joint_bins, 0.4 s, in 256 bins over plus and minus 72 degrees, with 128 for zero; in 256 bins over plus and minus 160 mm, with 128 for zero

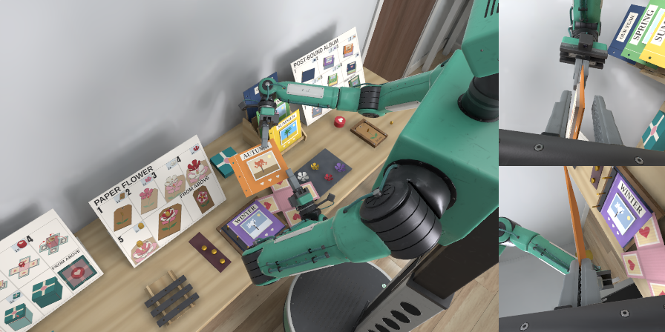R joints 36 16 -38 65 -84 96 -8, 557 -43 1045, -48 76 -44, 27 -34 -90, 1. L joints 34 17 -114 81 92 91 50, 433 -20 999, 84 -36 39, 27 -34 -90, 26. Torso joints 911. Base. Camera 112 671 2068, 34 -48 -81, -80 -60 1

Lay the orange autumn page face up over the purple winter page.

128 128 128 128 128 128 128 0 128 128 129 128 128 127 128 60 128 128 128 128
